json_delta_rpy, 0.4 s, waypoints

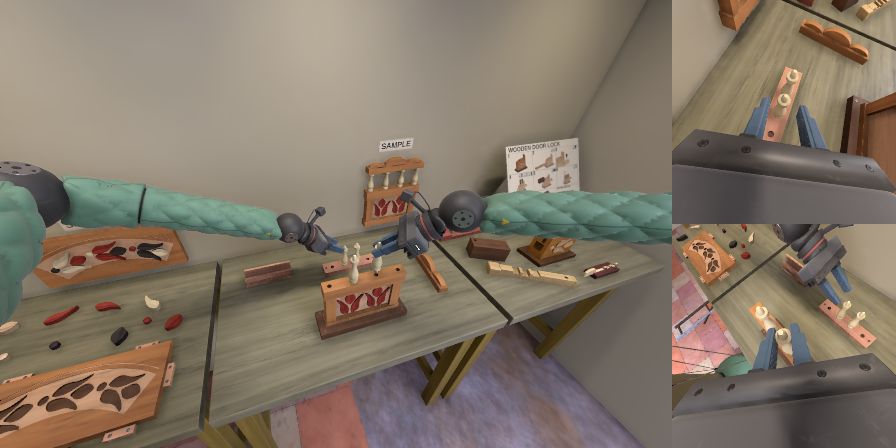R 591 -177 273, 26 71 -65, 94 -35 0, 19. L 786 -100 123, 26 -72 -64, -94 -34 0, 38. Camera 150 -15 685, 80 -10 -59, -13 -99 0

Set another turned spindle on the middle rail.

{"right": {"position": {"x": 0.1, "y": -0.7, "z": -2.9}, "rotation": {"roll": 0.0, "pitch": -0.2, "yaw": -0.4}, "grip": 0.00}, "left": {"position": {"x": -0.3, "y": -0.1, "z": 0.8}, "rotation": {"roll": 0.0, "pitch": 0.1, "yaw": 0.2}}}
